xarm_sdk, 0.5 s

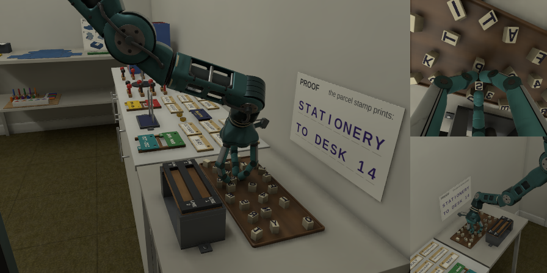R 526 2 762, 0 0 -100, -15 -99 0, 21, tips 0 -11 153, 9 5 153, -30 18 152. Base. Camera 236 -663 1173, 27 88 -39, 96 -29 0
arm.set_servo_cartesian([525.9, 1.9, 762.2, -179.9, 0.1, -8.6])
arm.set_gripper_position(118)
arm.move_thumb(0.0, -10.6, 152.8)
arm.move_index(8.7, 5.0, 152.7)
arm.move_middle(-30.4, 17.6, 152.3)
base.move(0.0, 0.0, 0.0)

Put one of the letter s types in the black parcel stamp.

arm.set_servo_cartesian([525.1, 2.0, 757.7, -180.0, -0.4, -8.6])
arm.set_gripper_position(93)
arm.move_thumb(0.0, -8.6, 152.8)
arm.move_index(8.1, 4.4, 152.7)
arm.move_middle(-27.4, 15.5, 153.3)
